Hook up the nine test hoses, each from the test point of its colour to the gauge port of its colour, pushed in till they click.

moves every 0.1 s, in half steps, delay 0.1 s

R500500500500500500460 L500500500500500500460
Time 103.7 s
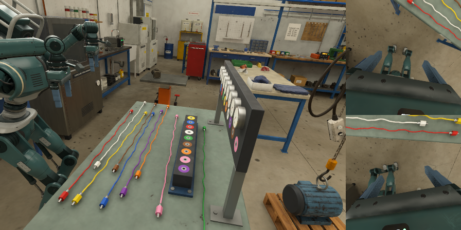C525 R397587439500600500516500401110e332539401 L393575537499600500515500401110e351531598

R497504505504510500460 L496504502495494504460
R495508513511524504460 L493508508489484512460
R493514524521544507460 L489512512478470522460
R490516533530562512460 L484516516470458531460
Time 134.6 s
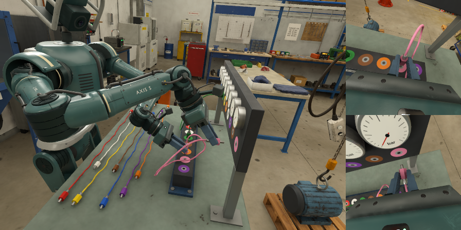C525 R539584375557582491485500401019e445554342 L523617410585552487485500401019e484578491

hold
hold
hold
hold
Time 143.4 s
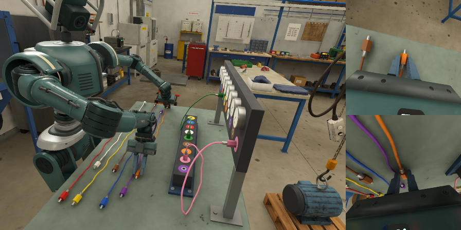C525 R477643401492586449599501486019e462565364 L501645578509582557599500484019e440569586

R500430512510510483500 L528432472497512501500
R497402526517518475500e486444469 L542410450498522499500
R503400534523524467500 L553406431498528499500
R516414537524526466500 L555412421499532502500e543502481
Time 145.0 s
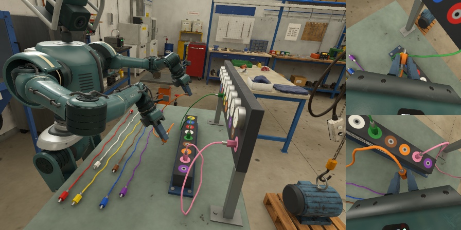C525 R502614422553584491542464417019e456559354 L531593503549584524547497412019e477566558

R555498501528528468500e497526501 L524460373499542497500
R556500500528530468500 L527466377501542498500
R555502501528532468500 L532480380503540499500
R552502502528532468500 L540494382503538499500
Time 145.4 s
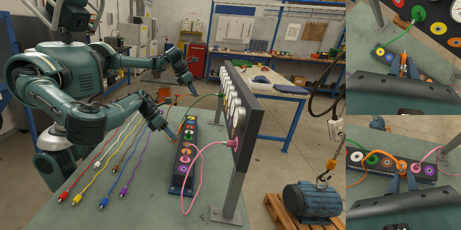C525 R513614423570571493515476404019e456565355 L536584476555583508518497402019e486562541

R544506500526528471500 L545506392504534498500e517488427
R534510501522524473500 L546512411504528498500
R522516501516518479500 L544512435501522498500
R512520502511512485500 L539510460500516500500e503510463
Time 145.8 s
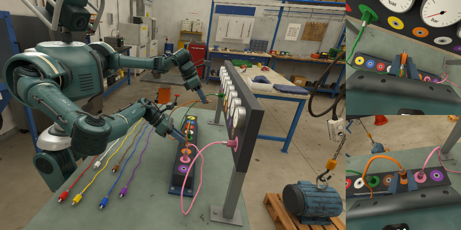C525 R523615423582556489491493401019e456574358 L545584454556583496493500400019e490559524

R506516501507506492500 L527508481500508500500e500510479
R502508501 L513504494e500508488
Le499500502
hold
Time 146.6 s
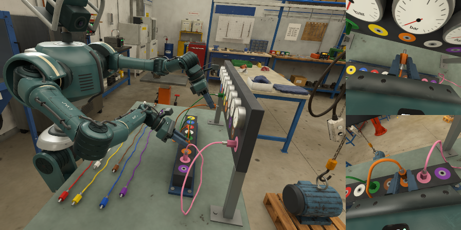C525 R525618423585551487485500401019e456579360 L551586448556583492486500401019e491560518

hold
hold
hold
hold
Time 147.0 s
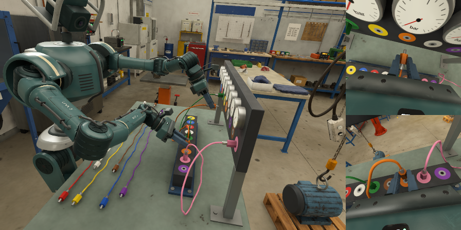C525 R525618423585551487485500401019e456578360 L551586448556583492486500401019e490560518

hold
hold
hold
hold
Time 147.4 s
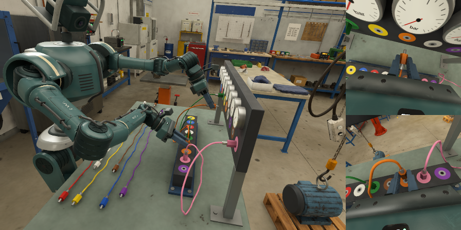C525 R525618423585551487485500401019e456578360 L551586448556583492486500401019e491560518

hold
hold
R500504500 L509496501498502499500
R500506500502502501500 L521494500499502497500
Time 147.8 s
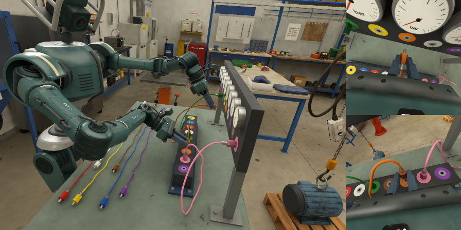C525 R525618423585551487485500401019e456578360 L551586448556582492485500401019e491560518

R500510500 L531496499
R500510500 L533498496
R500512500 L525498496
R500512500 L517498498
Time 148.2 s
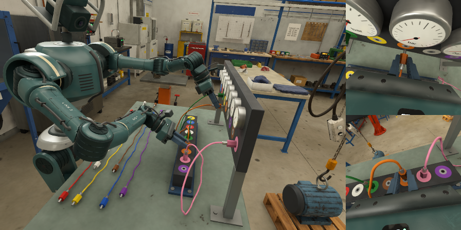C525 R525620423585551487484501401019e456580360 L557585447557582492485500401019e491560516

R500514500 L515500497
R500518500e501502503 L518500497
R500528500501500503500 L523500497499500497500
R503542499500498507500 L533502496499502495500
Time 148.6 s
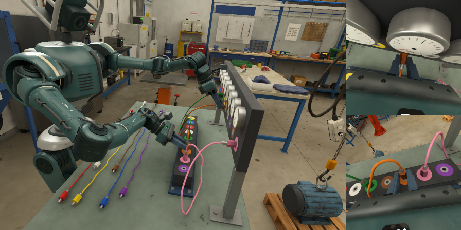C525 R525623423586550487484501401019e456581361 L560585447556582492485501401019e491559513

R503552499502498513500 L540502495498500492500
R504560498503500515500 L541502493499500490500
R503560499 L542502494
hold
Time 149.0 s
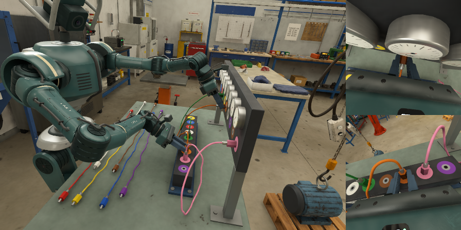C525 R525625423585550486484501401019e455582361 L562585447557582492485501401019e490559510

R503550499503498515500
hold
hold
R503532499501498510500 L521502496496500495500
R501516498500498504500e501496498 L508500498497500498500
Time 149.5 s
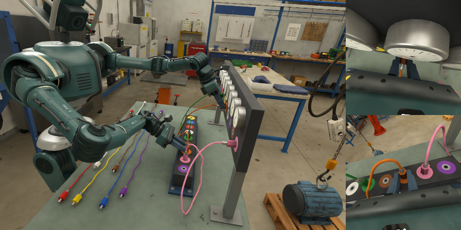C525 R525625423585551487484501401019e455583361 L562585447557582492485501401019e491559511

R501506498499498502500 L503500499498500499500
R501498498 L498500499
R501496498 L498500499
R501496498500500500500 L498500499500500500500
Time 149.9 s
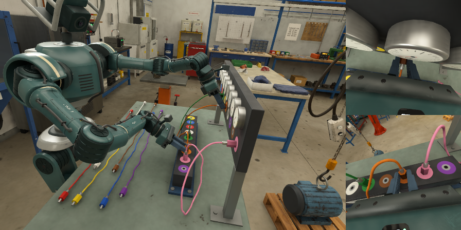C525 R525625423585551487485501401019e456582361 L562585447557582492485501401019e491559512

hold
hold
R500500500500500500500
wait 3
R498500499500500500513 L497500498500500500513
hold
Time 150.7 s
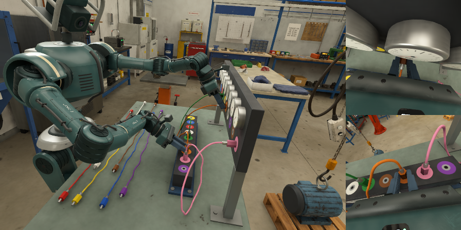C525 R525625423585551487485501401019e456582361 L562585447557582492485501401019e491559512

hold
hold
R499500502 L501500503
R479490504497500501500 L482488508
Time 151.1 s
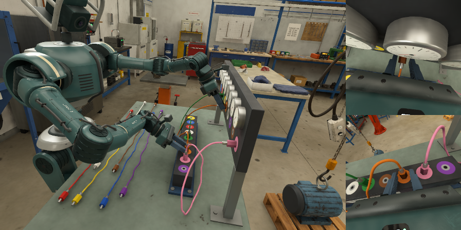C525 R525625423585551487485501401032e455582360 L562585446557582492485501401032e491559512

R451478509494498503500 L454472513499496502500
R419472513485494510500e504486498 L421470526498488503500
R396474517477490519500e510480506 L395484543498480503500
R391482514470486529500e515478511 L396508565496472502500
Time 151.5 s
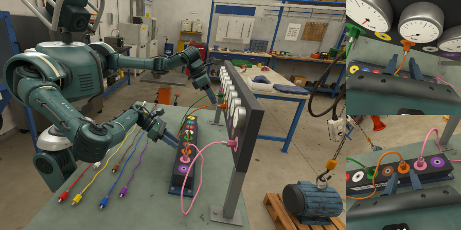C525 R512620425583554486488493401032e456580360 L550580450556582494490499400032e491559517

R398488509466482536500e517476514 L416526583496466502500
R413492499468480539500e512476507 L448542599498464503500
R430494490472480541500e507474500 L474550610499462502500
R444496477473480542500e501468489 L487554615497462501500
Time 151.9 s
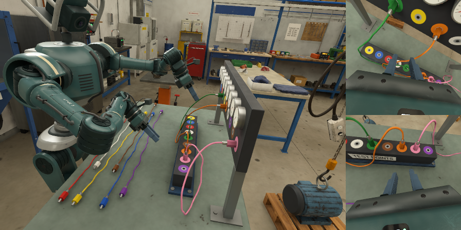C525 R492617426569570482506470405032e458575361 L534586469556583505514497401032e488564533

R452500470475478543500e495470481 L490554619498462499500
R461502464478476543500 L480550620500462500500
R467504458478474543500 L466548619500462500500
R471508451479472541500 L451546615498462499500e445518579
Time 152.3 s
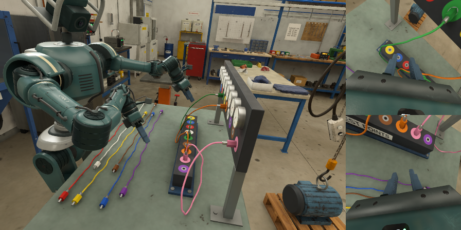C525 R481618418545586478537459416032e456568356 L530598497552583521544495410032e478572554

R472512447480472539500 L440546613498462499500e438510580
R474516444480470539500 L437548609501462498500e436508572
R476518440480468539500 L438550605503460499500e434506566
R477522439481468537500 L438556600502460501500e435502557
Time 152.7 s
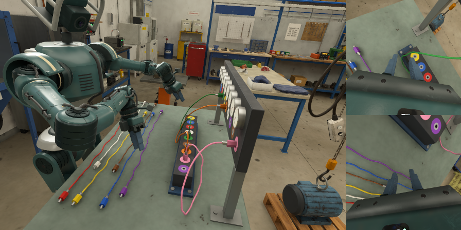C525 R476620408527593473562462431032e452565350 L518607518547582533564494424032e468574567

R478524437482466536500 L441560595503460502500e439498550
R479528435482464536500 L443562592506458501500
R479528435480464535500 L444562586506456501500
R479530435480464535500 L441562579508456502500
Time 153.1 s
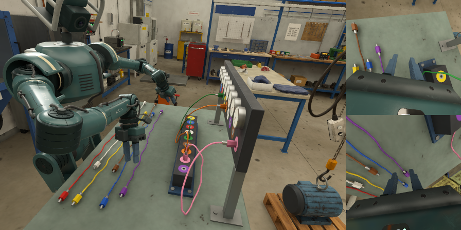C525 R471626393507593464587477457032e444563342 L504621540532581550586497450032e452574580

R479532435480464535500 L437560574509458501500
R484532443483468530500 L444554562509462501500
R490532453484472523500 L454548548509468501500
R499530469487480518500 L471540530506476501500
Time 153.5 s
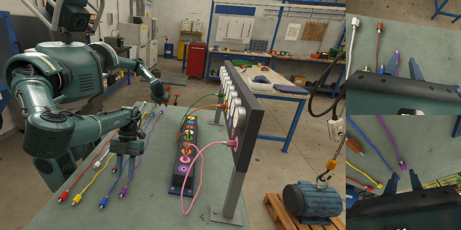C525 R468632382497589455597492479032e442564340 L493631553518577561596499473032e447574583

R503526483490486513500 L486534517504484500500
R502516492 L496522507502490501500
R502506497499498502500 L499508502
R500502500 L500500500500500500500
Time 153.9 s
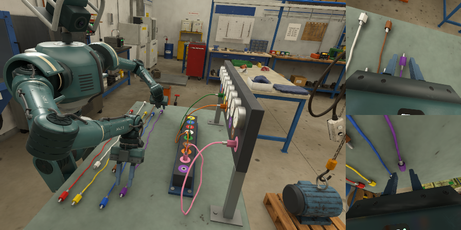C525 R468636379494586449599499488032e443565341 L490637556510576565599500484032e446576582

hold
hold
hold
R498514499499506502500 L502514497
R497530498499510502500 L505528496
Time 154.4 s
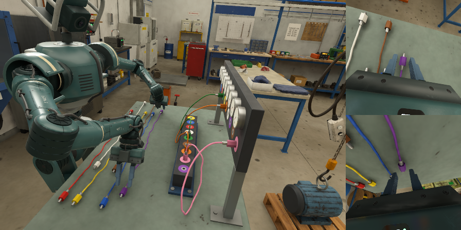C525 R468637379494586449599500488032e443565341 L490637556511576565599500484032e446577582

R498534499499508502500 L504532498
R500528500 L501526498
R500518500 L500518500
R500512500 L500510500
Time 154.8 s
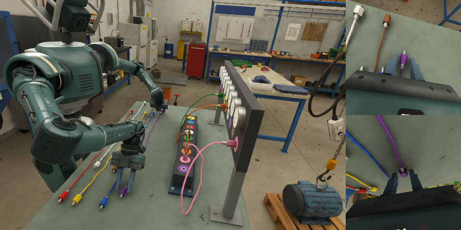C525 R468643378491586449599501483032e444569343 L491643555511576565599500484032e447579581

hold
hold
hold
R500502500500500500468 L500500500500498500468
hold
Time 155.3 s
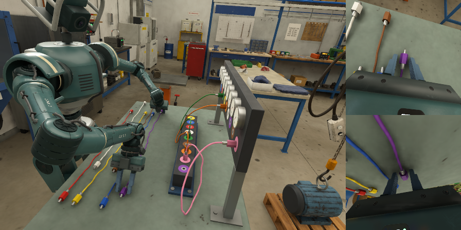C525 R467644378491586449599501483032e444569343 L491644556511576565599500484032e447580581

L501500498500500500500
hold
hold
hold
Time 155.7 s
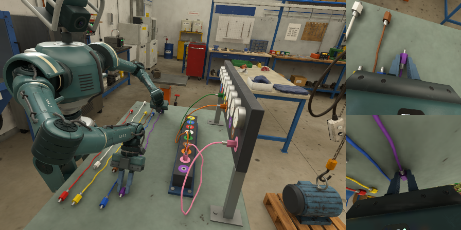C525 R467644379490586449599501483019e444569343 L491644555511576565599500484019e447580581

R503486499500502496500e499488497 L505488496500502500500
R505458503503506490500e493474489 L511464488498506499500
R507432508510512483500e481464480 L527442469495516497500
R512414516516518472500 L546430443490528494500
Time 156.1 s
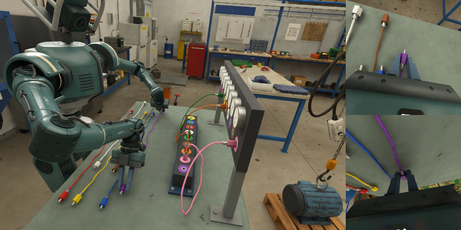C525 R468636379494588452598495479019e442565341 L494638552515577562598499478019e448578581

R519412520520524465500 L559428421487536495500
R525422521523526465500 L566432409487540495500e545498473
R528434523522526466500 L565438403488540493500e552498465
R531444522519524467500 L560440399491538492500e555502460
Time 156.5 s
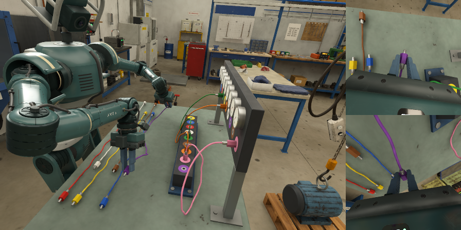C525 R472621383508593464589477462019e437560337 L505625537531581550590493456019e454578577

R534454522519522467500 L556442394491538492500e557502452
R536462521521522468500 L553442392491538492500
R541470521522522469500 L547442389492536493500
R544478520522522469500 L541442388494536494500
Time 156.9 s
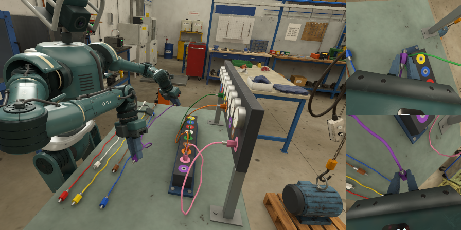C525 R481611389528593476572463441019e433557334 L518611511549581532571484432019e469578564

R546486517521524471500 L535444386493538496500
R548492516521524471500 L531442386494538494500e548482440
R550498517522524469500 L525440383494536494500e548476433
R551502515525526468500 L520442380494534494500e544476426
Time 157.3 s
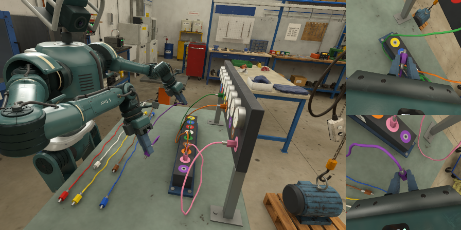C525 R491609392544588484551460424019e433559334 L525599486558581514550479416019e480575550

R551504511524526470500 L517444381497534494500e539476423
R551504511524524470500 L515446382499534495500e535474419
R551504511524524470500 L514450379500532496500e531470414
R549504507526524471500 L515456377501530494500e525470413
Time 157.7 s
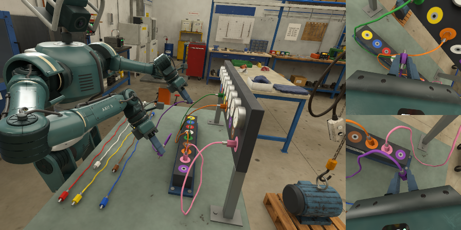C525 R501610395559580489530465411019e433563335 L528588464561579500530476408019e486570537

R548502504526524471500 L518464376502530492500e518470411
R549502503527524469500 L523474375501530494500
R547504502527524469500 L532488375503530495500
R546506501526524471500e506528510 L540500378503528495500
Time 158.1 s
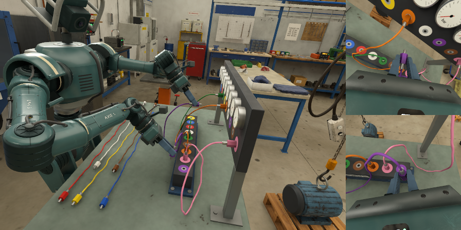C525 R511611396573568491506480402019e434568336 L532582437563577487508477403019e490564517

R541508501523522472500e508530514 L545510390501526494500
R531512502520520477500e506532513 L546514411500522496500
R521516500514516483500e505530512 L543516437500516496500
R513520501510510487500e500522507 L536510461499512497500
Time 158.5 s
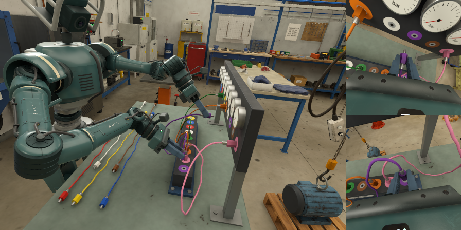C525 R519613396583555488488496401019e435575338 L541584416562575478490479403019e489562499

R507518500507504492500 L527506481
hold
hold
L501500503500500500500
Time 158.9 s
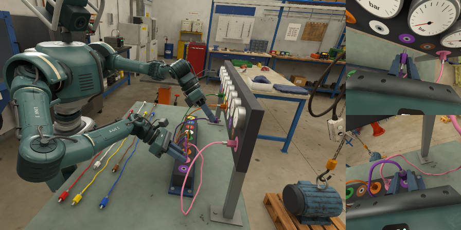C525 R521616396585551488485501401019e435578339 L545585411562574475486479403019e488561494

hold
hold
hold
hold
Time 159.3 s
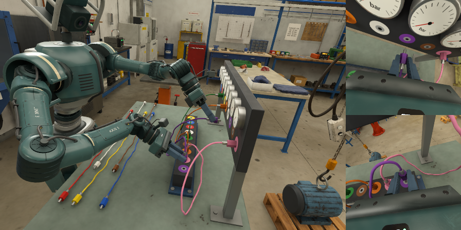C525 R521616396585551488485500401019e435578339 L545585412562574475486479403019e488561495

hold
hold
hold
hold
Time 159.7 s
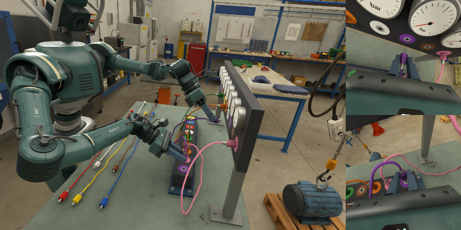C525 R521616396585551488485500401019e435578339 L545585412562574475486479403019e488561495

hold
hold
hold
hold
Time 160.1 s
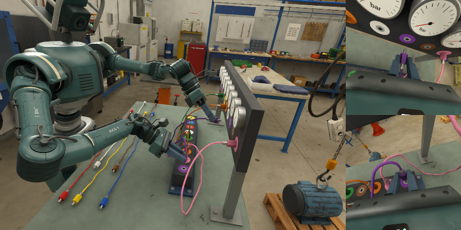C525 R521616396585551488485500401019e435578339 L545585412562574475486479403019e488561495

hold
hold
hold
R502506501 L510502499500502500500
R506514501501502498500 L521502496
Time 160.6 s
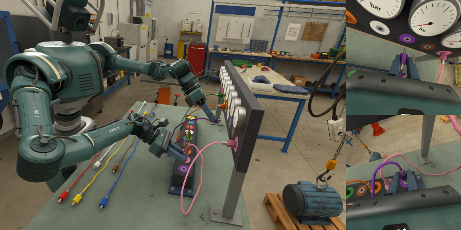C525 R521616396585551488485500401019e435578339 L546585412562574475486479403019e488561495

R504522500 L531500495500502500500
R502522501500500500500 L533498494
R499518502 L526500494
R500514500 L518500497
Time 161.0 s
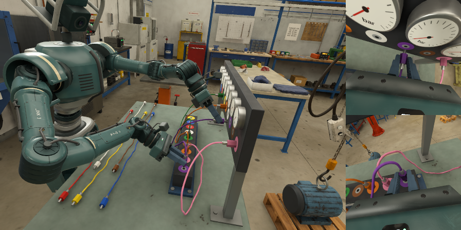C525 R522620396585551487485501401019e435580340 L552585411562575474485479403019e487560492

R500516500 L515498497
R500520500 L517498498
R500528500501500503500 L523500497499500497500
R501542498502500508500 L531502495499500495500
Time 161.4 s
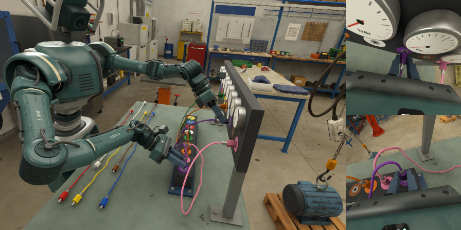C525 R522622396586550487485501401019e435582341 L555585410561575474485479403019e486559489

R503552499502500513500e508506507 L535502495498498492500
R503560499503500515500 L540504495499498490500
R503558499 L538504494
L531502495
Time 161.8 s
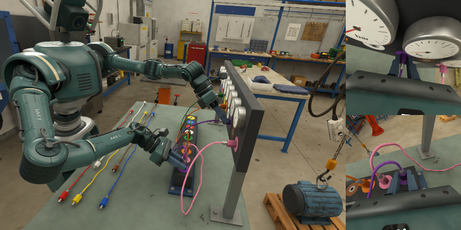C525 R522625396585551487484501401019e436583341 L557585410563573475485480403019e485559486

hold
hold
R500534500501500510500 L520502498498502496500
R500516500501500505500 L508502498497502501500
R500506500501498503500 L503502499
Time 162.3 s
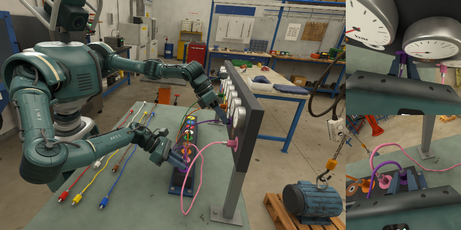C525 R522625396585551487484500401019e436583341 L557585410563574475485480403019e485559486

R500498500502498501500 L497502501500500500500
hold
R500498500500500500500
hold
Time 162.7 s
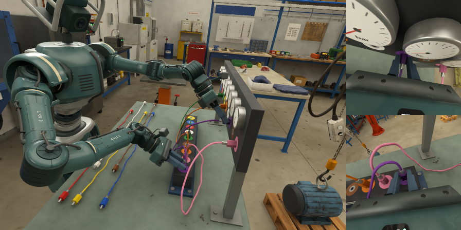C525 R522625396585551487485501401019e435583341 L557585410562574474485479403019e486559488

hold
R500498500500500500513 L496502500499500502513
hold
hold
hold
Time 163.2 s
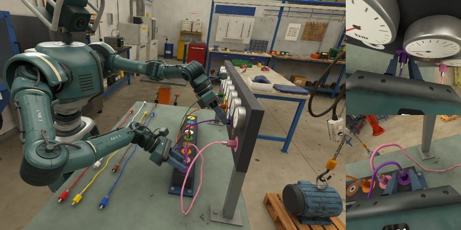C525 R522624396585551487485501401032e435583341 L556585410562574474485479404032e486560488

R495500501 L498498503
R470492504498498503500 L480482511502498501500
R440486507494496506500e484484484 L457466524501496503500e512488539
R403494512485490514500 L430460545498488503500e517492563
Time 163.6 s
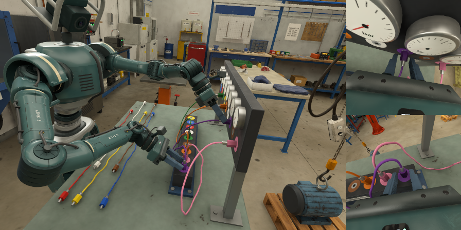C525 R517623396584552488486500401032e434582340 L553583411562575475486479403032e486559490

R382508513475484523500 L416472570497480505500e517504574
R384522510470480531500 L420498592498474508500e514514580
R401528503468480535500 L435526606499470509500
R424530496471480539500 L453548614500470507500
